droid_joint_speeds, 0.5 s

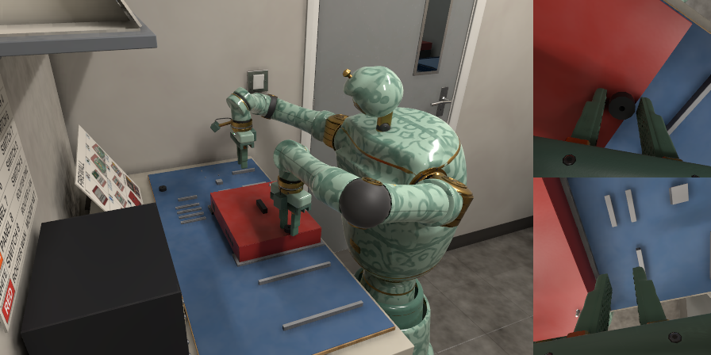R joints 109 67 -73 120 156 -138 -72, 427 -309 128, 0 0 -100, 0 -100 0, 24. L joints 124 20 -97 115 -103 100 -101, 407 35 85, 0 0 -100, -30 95 0, 33. Torso joints 222. Base. Camera 787 850 703, -32 -83 -46, -93 36 1

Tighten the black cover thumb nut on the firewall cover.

[0.00, 0.00, 0.00, 0.00, 0.00, 0.00, 0.00, 0.78, -0.12, 0.01, 0.12, -0.01, -0.13, 0.15, 2.09, 0.70, 0.000, 0.000, 0.000, 0.000]
